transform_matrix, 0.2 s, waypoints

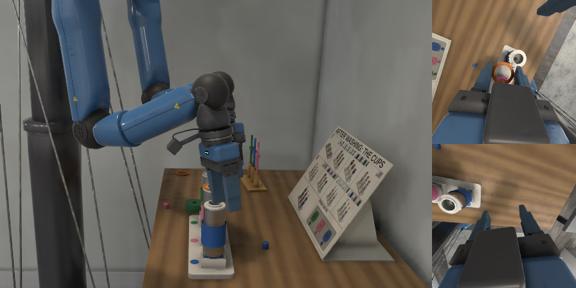R 444 -329 233, 19 -6 -98, 55 -82 16, 64. L 421 -153 230, 19 -40 -90, -90 -44 0, 50. Base. Camera 558 -1164 586, -16 95 -27, 98 17 3
right matrix: 0.813 0.550 0.190 0.444 0.569 -0.820 -0.059 -0.329 0.123 0.156 -0.980 0.233; gripper: 0.064
left matrix: 0.397 -0.898 0.191 0.421 -0.805 -0.440 -0.398 -0.153 0.441 0.004 -0.897 0.230; gripper: 0.050
base: 0.000 0.000 0.000

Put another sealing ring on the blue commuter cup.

right matrix: 0.813 0.551 0.189 0.444 0.569 -0.821 -0.056 -0.329 0.124 0.153 -0.980 0.232
left matrix: 0.258 -0.956 0.142 0.402 -0.837 -0.294 -0.460 -0.207 0.482 0.000 -0.876 0.210; gripper: 0.039
